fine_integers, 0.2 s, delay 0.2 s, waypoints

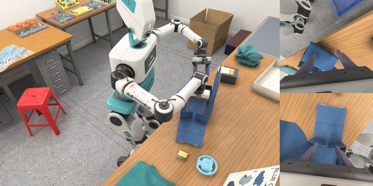R 455 -85 93, 2 0 -100, -100 -3 -2, 76. L 439 220 93, 17 -48 -86, 71 66 -23, 89. Base. Camera 517 -1008 1058, -31 67 -67, 93 37 -6
45520,-8490,9268,-22493,21778,-203,7649,43896,22042,9323,10203,25349,-5665,8877,0,0,0

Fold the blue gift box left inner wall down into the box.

45489,-8655,8068,-22624,21811,-16,7776,43209,16585,9019,9098,25771,-6758,8939,-10,2,0
